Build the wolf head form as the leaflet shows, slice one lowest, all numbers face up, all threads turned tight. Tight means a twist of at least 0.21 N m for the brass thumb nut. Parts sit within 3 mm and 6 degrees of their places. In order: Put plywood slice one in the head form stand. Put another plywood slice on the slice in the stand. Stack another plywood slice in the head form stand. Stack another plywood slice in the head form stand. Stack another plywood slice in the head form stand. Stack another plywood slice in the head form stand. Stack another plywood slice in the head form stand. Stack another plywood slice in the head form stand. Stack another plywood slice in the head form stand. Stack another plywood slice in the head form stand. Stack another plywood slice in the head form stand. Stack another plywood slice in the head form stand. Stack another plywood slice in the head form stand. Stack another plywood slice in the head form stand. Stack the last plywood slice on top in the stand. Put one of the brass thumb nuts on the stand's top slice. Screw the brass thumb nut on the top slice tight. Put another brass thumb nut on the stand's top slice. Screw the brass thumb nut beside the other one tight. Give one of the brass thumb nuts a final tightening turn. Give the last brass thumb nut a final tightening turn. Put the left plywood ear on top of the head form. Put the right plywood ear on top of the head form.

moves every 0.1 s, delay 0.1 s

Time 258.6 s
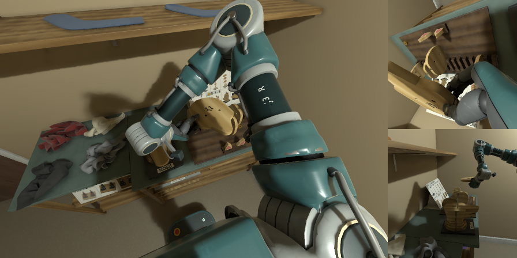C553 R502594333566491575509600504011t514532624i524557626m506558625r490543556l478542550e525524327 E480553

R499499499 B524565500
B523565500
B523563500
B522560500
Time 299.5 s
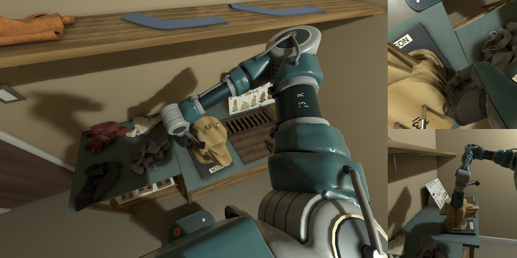C553 R499619333551558563449580468016t515532624i524562625m506563625r490540566l479539559e555534329 E480553

R490481494499500501500i500504500m500504500
R490473494498501506500
R494469496497502511500
R501467500495503515500
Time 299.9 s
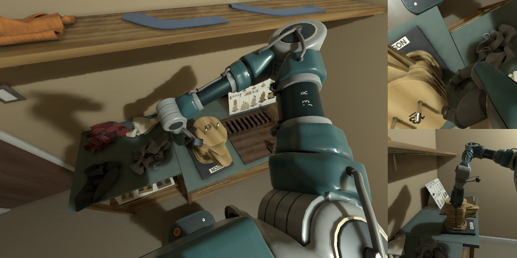C553 R496612331549561562446577467026t515526624i524567625m506567625r490540566l479539559e556531328 E480553

R508468504494503517500e551497480
R520473512495502516500e561504473
R532480518495502515500e566514465
R541488523496502513500e564522460
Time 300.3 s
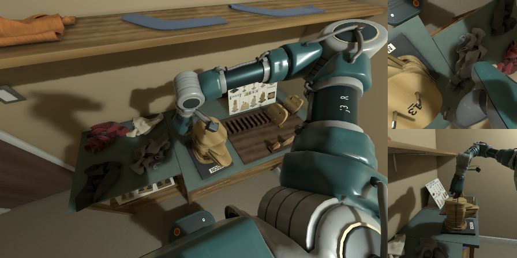C553 R500600334535575556428560464026t515526624i524567625m506567625r490540566l479539559e577530320 E480553

R545492525497502512500e557524457
R546494526496502511500
R546495525496502510500
R546496527497502510500
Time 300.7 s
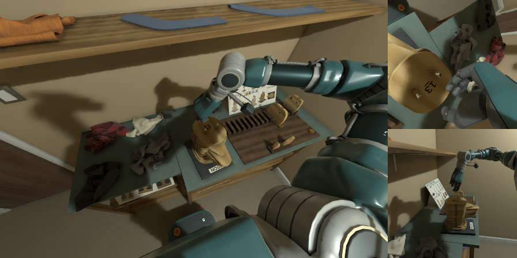C553 R518596345521584550417543463026t515526624i524567625m506567625r490540566l479539559e600540303 E480553

R546496528497501510500
R544498530497501509500
R541501533497501508500
R539504536498502508500
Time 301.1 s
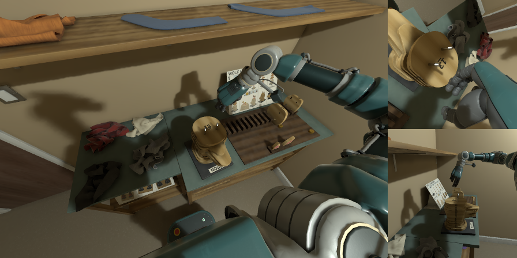C553 R537595357509589545411528463026t515526624i524567625m506567625r490540566l479539559e609547290 E480553

R538507537498502507500
R537507537498501507500
R534509536499501507500e489495517
R529518531499501506500
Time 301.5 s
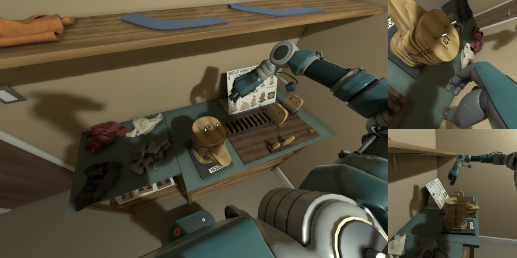C553 R554598373499591541408515464026t515526624i524567625m506567625r490540566l479539559e609548292 E480553

R522527524499501505500t500499500i500501500m500501500
R512541513499501505500
R504549505499501504500
R501551500499501504500
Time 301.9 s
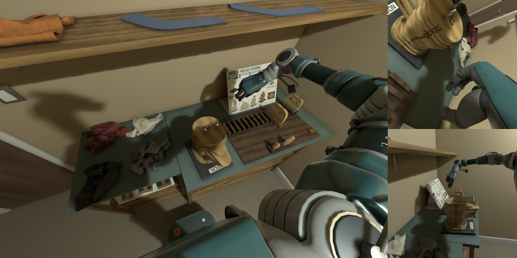C553 R563610384491592539406506465027t515526624i524568625m506568625r490540566l479539559e604548298 E480553

R500547498499501503500
R499539498500500503500
R499528498500500502500
R499515498
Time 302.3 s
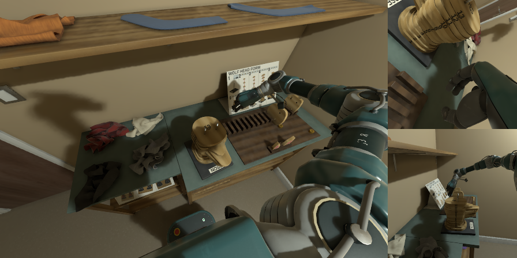C553 R564630384487592538406501466028t515525624i524568625m506568625r490540566l479539559e600554303 E480553

hold
hold
hold
hold
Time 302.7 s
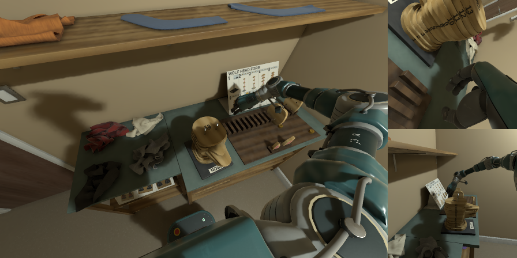C553 R564634384486592538406500466028t515525624i524568625m506568625r490540566l479539559e600556304 E480553

hold
B500499500
B499495500
B498489500
B498482500
B497477500
